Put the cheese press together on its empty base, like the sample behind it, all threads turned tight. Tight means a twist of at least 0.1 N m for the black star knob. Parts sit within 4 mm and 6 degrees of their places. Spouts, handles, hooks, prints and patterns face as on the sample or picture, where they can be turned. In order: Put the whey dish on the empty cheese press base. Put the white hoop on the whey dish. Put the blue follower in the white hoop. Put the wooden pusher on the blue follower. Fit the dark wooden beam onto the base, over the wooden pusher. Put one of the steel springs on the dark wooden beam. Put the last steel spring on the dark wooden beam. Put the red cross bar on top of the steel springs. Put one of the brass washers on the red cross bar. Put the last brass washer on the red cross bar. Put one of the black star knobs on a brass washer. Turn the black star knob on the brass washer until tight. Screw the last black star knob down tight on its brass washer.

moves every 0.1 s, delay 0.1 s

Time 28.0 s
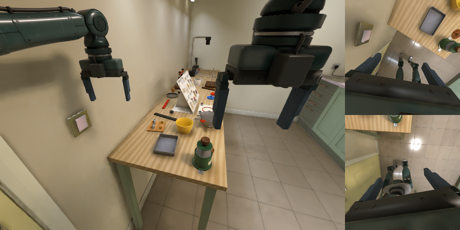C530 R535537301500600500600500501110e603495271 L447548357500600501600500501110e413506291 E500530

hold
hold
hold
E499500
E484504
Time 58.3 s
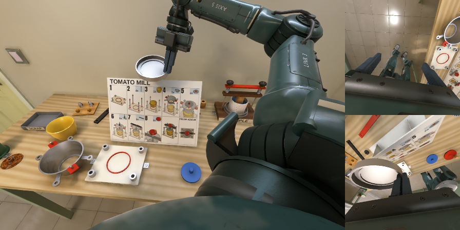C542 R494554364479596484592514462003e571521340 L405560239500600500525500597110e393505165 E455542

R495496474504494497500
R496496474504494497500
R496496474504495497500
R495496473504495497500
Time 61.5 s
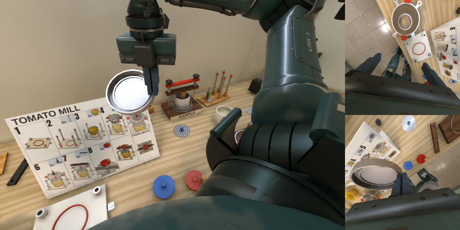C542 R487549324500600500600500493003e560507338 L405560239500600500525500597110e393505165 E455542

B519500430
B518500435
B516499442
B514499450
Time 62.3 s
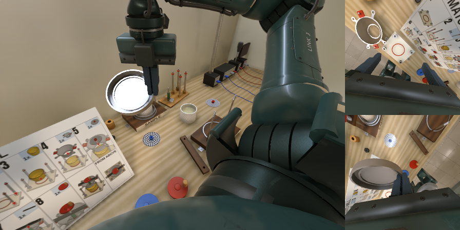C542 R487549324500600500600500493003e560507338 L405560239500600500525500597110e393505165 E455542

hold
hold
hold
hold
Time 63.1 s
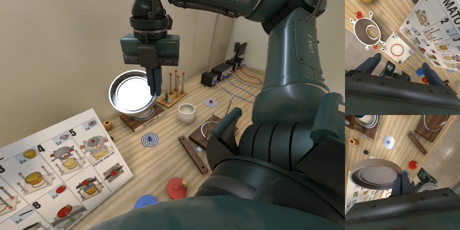C542 R492550324498600500599502489003e565510338 L405560239500600500525500597110e393505165 E455542

R539509503497509504500
R544511503497510504500
R546511503497511504500
R547511502497511504500
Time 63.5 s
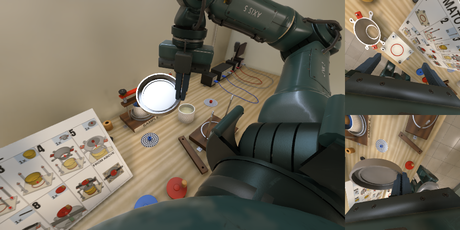C542 R510555325491600496596507474003e584530333 L405560239500600500525500597110e393505165 E455542

R545511502497511504500
R537509502497509503500e525541475
R528506502498506502500e521521475
R524505502498505502500e522511472
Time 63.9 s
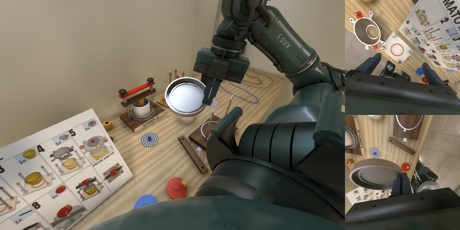C542 R527559326485599493591511461003e596548322 L405560239500600500525500597110e392505165 E455542

R525506502498506502500e523509468
R534508502497508503500e525509457
R543510503496510503500e527509446
R547511503496511504500e524503439
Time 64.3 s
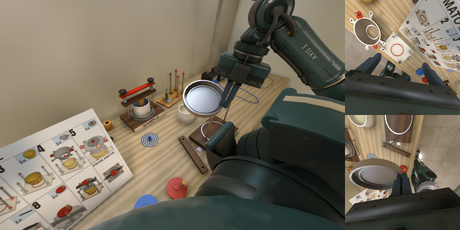C542 R542563327480597490586512450003e607552304 L405560239500600500525500597110e393505165 E455542

R547511503495511504500e520495439
R546511503495511503500e514486444
R546511503495511503500e509479449
R545513503495510504500e505476455
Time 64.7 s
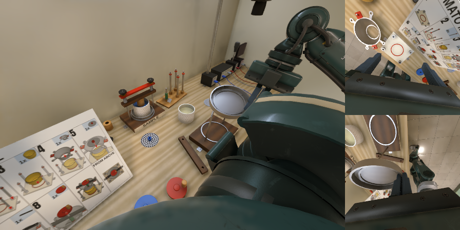C542 R563568329473595486575511435003e614547278 L405560239500600500525500597110e393505165 E455542

R542518503495510504500e502475464
R528529505495511503500e500485480
R511539508494511503500e500501495 Le500500500
R497544511494510503500e500509507 Le500501501
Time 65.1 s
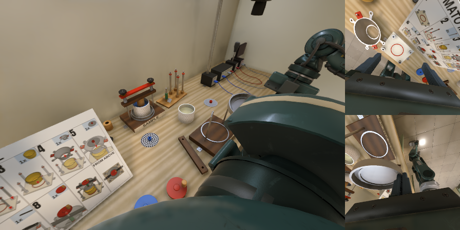C542 R576581331465592482563509422003e615541269 L405560240500600500525500597110e392505165 E455542

R489545512495509503500e500509512
R486545513495509502500e500509516
R486544513494509502500e499513520
R487540512495508503500
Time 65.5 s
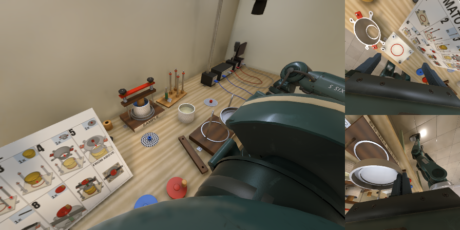C542 R570601336460589479551502414003e614545276 L405560240500600500525500597110e393505165 E455542

R489535511496507502500
R491526508497505501500
R494516505498503501500
R497508502499502501500
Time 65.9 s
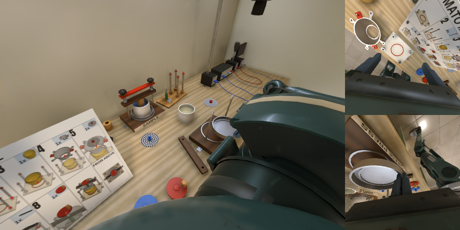C542 R567614340456587477544498410003e614548283 L405560239500600500525500597110e393505165 E455542

hold
hold
hold
hold
R495505506501500500500
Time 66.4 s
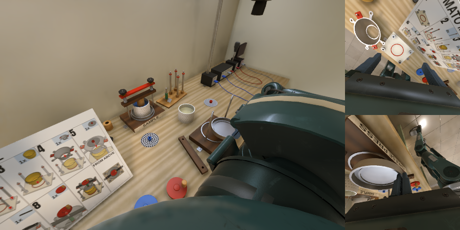C542 R566614340456587477543498410003e614548283 L405560239500600500525500597110e392505165 E455542

R490512511
R487516515501500500500
R486517515e495507520
R489516511e496507514
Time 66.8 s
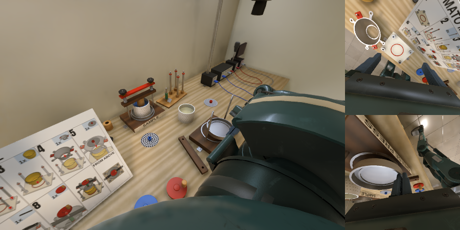C542 R561621345456587478543499410003e612550291 L405560239500600500525500597110e392505165 E455542

R494513507
R498507503
hold
R500499500501500500500
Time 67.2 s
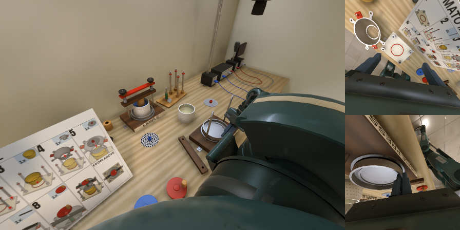C542 R560625347456587478543499410003e611551294 L405560239500600500525500597110e392505165 E455542

R500499500
hold
R500501500
R500502500500501500500
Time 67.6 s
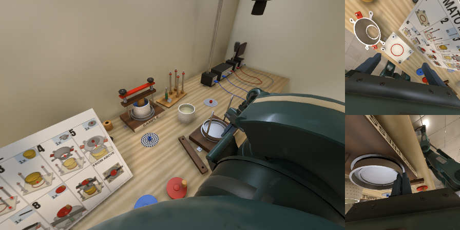C542 R560625347456587478543499410003e611551294 L405560239500600500525500597110e392505165 E455542

R500503500
R500504500
R500504500
R499503500
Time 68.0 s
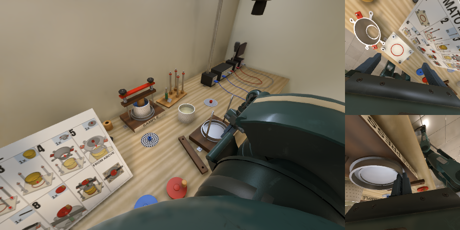C542 R560627347456587479542499409003e611551295 L405560239500600500525500597110e392505165 E455542

R499502500
hold
hold
R500501500500500500514
hold
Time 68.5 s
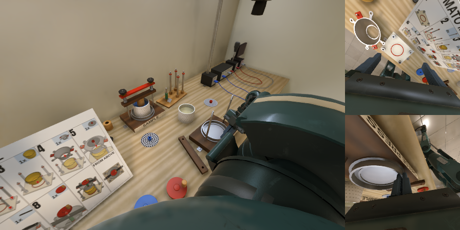C542 R559627347456587479542499409003e611551295 L405560239500600500525500597110e393505165 E455542

hold
hold
hold
hold
R501489500500500500512
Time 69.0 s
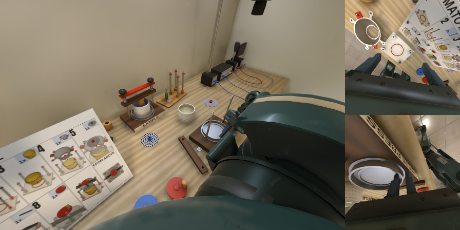C542 R559627347456587479542499409017e611551295 L405560239500600500525500597110e392505165 E455542

R500478500501499500500
R496473501502498500500e502499493
R491474504504496501500
R484480509508491503500
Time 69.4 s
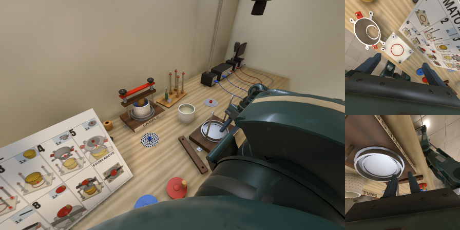C542 R557617348456588480545503411029e611550293 L405560240500600500525500597110e392505165 E455542

R479487511511488504500
R477490513513488504500
R477490513513488503500
R476490513513487503500
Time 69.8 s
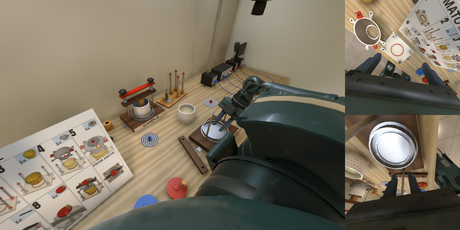C542 R548612354455588488560521423029e610550296 L405560239500600500525500597110e392505165 E455542

R476490513513487503500e496506510
R477490512513487502500
R477490512513488502500
R477490512513488502500
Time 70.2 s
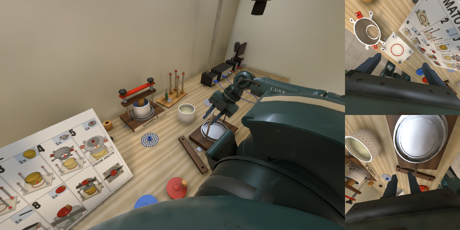C542 R537607359453588496573536442029e608551301 L405560239500600500525500597110e392505165 E455542

R475491512513487502500
R473492512513487501500
R472494510513488500500
R470496508512488500500
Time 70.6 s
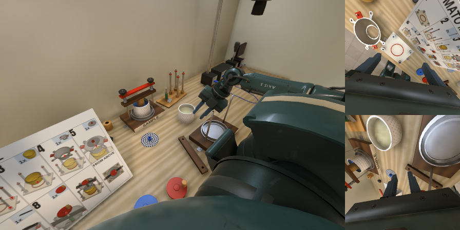C542 R525604364452587505582547466029e605550309 L405560239500600500525500597110e393505165 E455542

R469498507511489499500
R469501505509490498500
R470504502507491498500
R471506500506493499500
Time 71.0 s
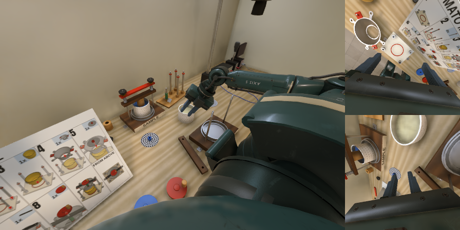C542 R511604366453588509587548486029e599546319 L405560239500600500525500597110e393505165 E455542

R472506499505494499500
R473507499505494498500
R473507499505494498500
R472507499504494498500
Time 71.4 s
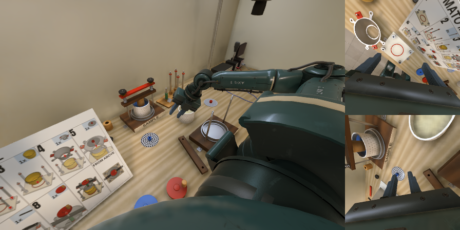C542 R501607366454588511588547497029e593543326 L405560239500600500525500597110e392505165 E455542

R474507499504495498500
R485504499503497499500
hold
R500500500500500500500
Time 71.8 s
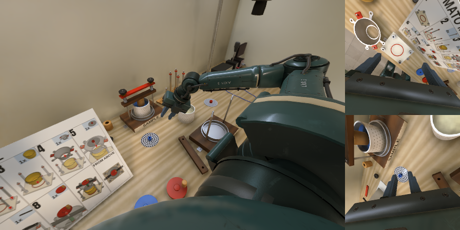C542 R492609366455588513589545505029e585541333 L405560239500600500525500597110e393505165 E455542

R500500500
R498500500
R488503499502497499500
R478506499503495498500e477493515
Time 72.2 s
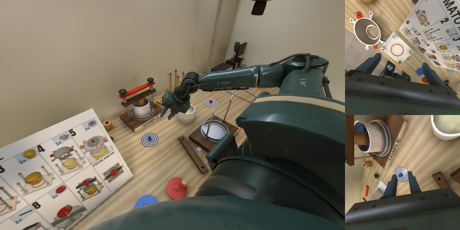C542 R489610366455588513589544507029e583541335 L405560239500600500525500597110e392505165 E455542

R473508499504494497500e472492518
R472507500504494497500e471492517
R472507499504494498500e469494516
R472506499505494498500
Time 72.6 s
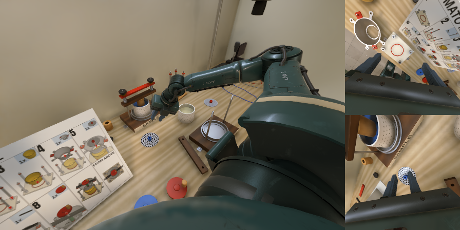C542 R477613365458589514590540518029e570537343 L405560239500600500525500597110e393505165 E455542

R473507499505493498500
R473508499504493497500
R473507499504494497500
R472507499504494498500
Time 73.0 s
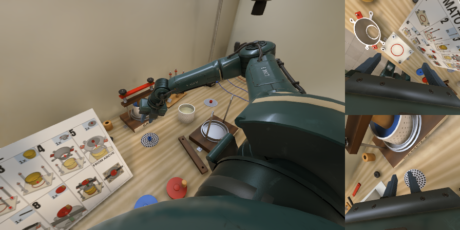C542 R465616365460590516589534529029e556536348 L405560239500600500525500597110e393505165 E455542

R472507499504494498500
R473507499504494498500
R473507499504494498500
R472507499504494497500
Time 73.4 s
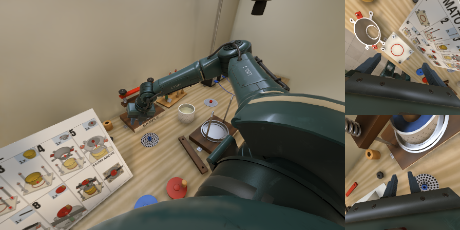C542 R453619364461590518587529540029e542537350 L405560239500600500525500597110e392505165 E455542

R472507499504494497500e466499500
R472507499504493497500 Le500500500
R473506500504493497500e470504498
R473507499504494498500e472508497
